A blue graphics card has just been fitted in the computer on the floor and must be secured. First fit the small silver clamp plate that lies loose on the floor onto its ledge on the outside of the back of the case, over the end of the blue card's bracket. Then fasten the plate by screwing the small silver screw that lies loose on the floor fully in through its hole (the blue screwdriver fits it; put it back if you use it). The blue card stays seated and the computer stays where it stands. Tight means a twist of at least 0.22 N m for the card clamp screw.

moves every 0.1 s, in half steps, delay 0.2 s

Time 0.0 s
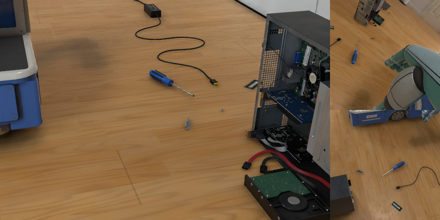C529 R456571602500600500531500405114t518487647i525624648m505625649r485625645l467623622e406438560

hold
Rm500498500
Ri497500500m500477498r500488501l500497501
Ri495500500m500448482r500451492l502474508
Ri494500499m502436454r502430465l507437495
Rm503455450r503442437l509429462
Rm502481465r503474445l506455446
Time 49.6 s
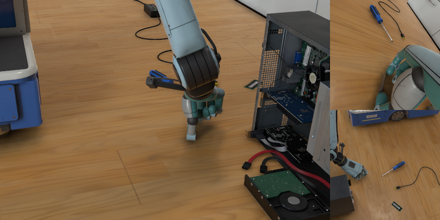C529 R522646492504600504520495598029t520523628i519588629m507552588r488548579l474546571e468494465

Rt499500500
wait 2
R501496498
R501494498499498502500
R501494498500496504500
R500496500500492507500
R500498500500490507500
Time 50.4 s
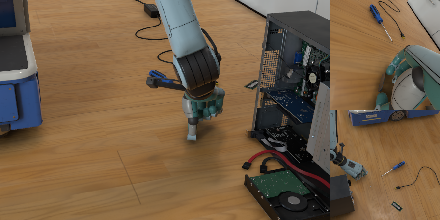C529 R522645492504600504520495598029t519523628i519588629m507552588r488548579l474546571e468493464

R500498500500490507500
hold
R500500500500496504500
hold
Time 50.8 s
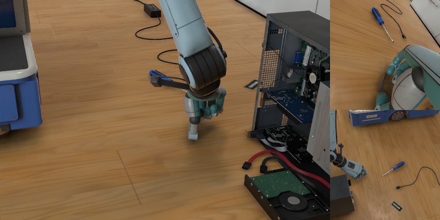C529 R522645492501600504516495599029t519523628i519588629m507552588r488548579l474546571e468495465

hold
hold
hold
hold
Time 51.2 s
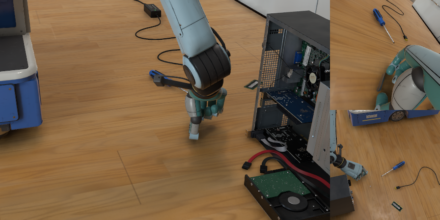C529 R522645492499600504514496599029t519523628i519588629m507552588r488548579l474546571e468496465

R500502500
R500504500e489510503
R500506500e485514502
R500508500e482516503
R500508500e486516503
R500508500
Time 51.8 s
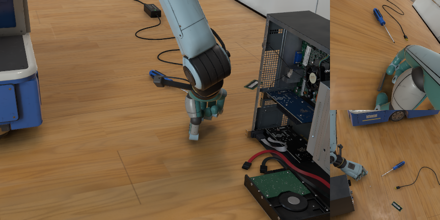C529 R522646492499600504514496599029t519523628i519588629m507552588r488548579l474546571e466498465

R500498500t501500500
Rt500500501
hold
hold
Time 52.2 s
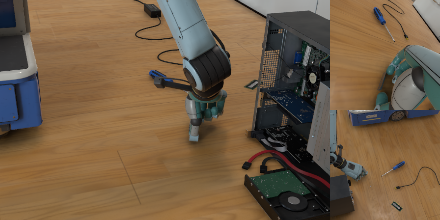C529 R522646492499600504514496599029t519524627i519588629m507552588r488548579l474546571e465498465

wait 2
R500502500
R500504500498500499500
hold
Rt500499500
hold
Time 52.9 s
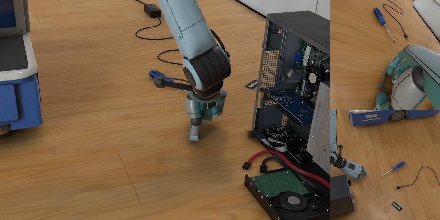C529 R522646492499600504514497599028t519524628i519588629m507552588r488548579l474546571e465498465

hold
Rt500504500i500497500
Ri500495500
Rt500505500
Rt501504500i501495500
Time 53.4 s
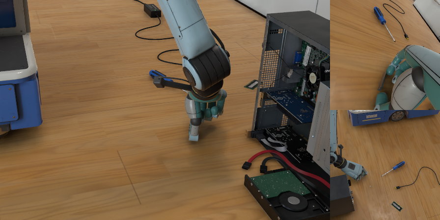C529 R522646492499600503514497599025t519525628i520585629m507552588r488548579l474546571e465498465

Ri501495500
Rt501503500i501495500
Rt500501500i500498499m500500499r500500499
R497504501t500503499i500497498m500500496r500500497l501501497
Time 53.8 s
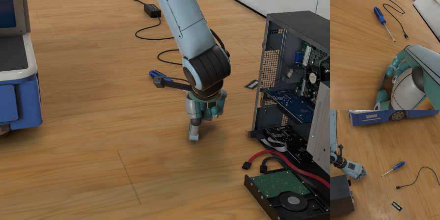C529 R522646492499600503514497599022t520527628i520582630m507552588r488548579l474546571e465498465

Rr500500496
Rt500504499i501495498m500500496l501501497
Rm500500496r500500496l500500497
hold
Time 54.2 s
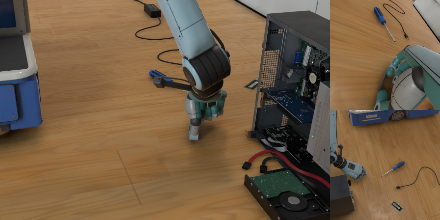C529 R522646492499600503514497599021t520528628i520583629m507552584r488548575l475547568e465498465

Rm500500496r500500497l500500497
Rm501500496r500501497l500501497
hold
R500496500m500501498r500501498l500501498
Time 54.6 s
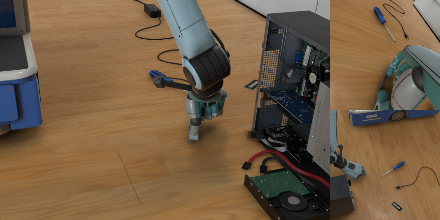C529 R522646492499600503514497599021t520528628i520583629m507552579r489548571l474548564e465498465

R499492502r499501498
R499486502
R500482500t500503499i501495499r499502499
R500482500t500502499i501496499m500500501r500501501l501500501
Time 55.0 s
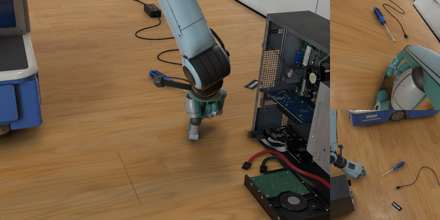C529 R522645492499600503514497599022t520528628i520583629m507553577r488549569l474549562e466496465

Rm500499502r500500502l501499502
Ri500496499m500499503
Rr500500502l500499502
hold
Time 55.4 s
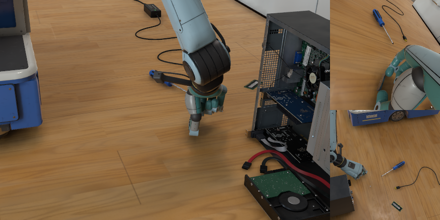C529 R522643492499600503514497599021t520528628i520582630m507552579r488549570l475548564e467494465

hold
R507490511500494488500
R511482523502486478500
R517474534501480468500
R518474539501478463500
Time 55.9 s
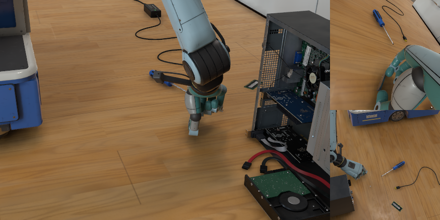C529 R523643493501600504513496599021t520528628i520582630m507552580r488550572l474548565e468492466

R519472538498478461500
R520470536498480461500
R519468533496480460500
R519466533496480460500
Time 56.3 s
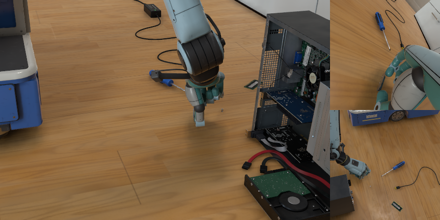C529 R526639498520598505501495600021t520528628i520582630m507552580r488550572l474548565e469486469

R519466533494480461500
R519466530492480460500
R521468527489480460500
R520468524489482460500
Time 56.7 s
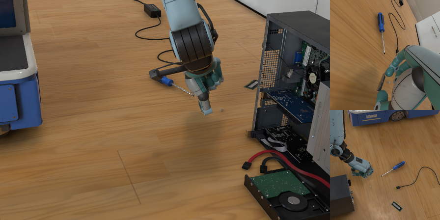C529 R530633504540592506489498599021t520528628i520582630m507552580r488550572l474548565e468481473

R521468523488482462500
R522470518486482461500
R522470514484482462500
R523472509484482462500
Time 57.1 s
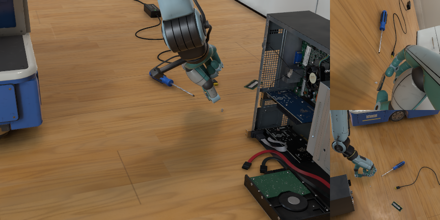C529 R534628507557582506480507598021t520528628i520582630m507552580r488550572l474548565e466477476

R524472507483482463500
R526474504481484462500
R524474503480484464500
R521476501478484463500
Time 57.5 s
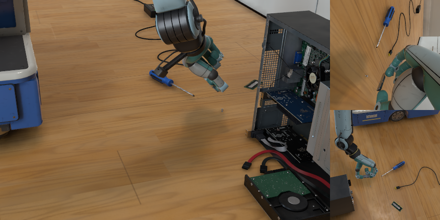C529 R539623509572569505473520594021t520528628i520582630m507552580r488550572l474548565e463475478

R521478501477484465500
R517482499474484465500e462508512
R517482499474484465500
R515486498473486467500
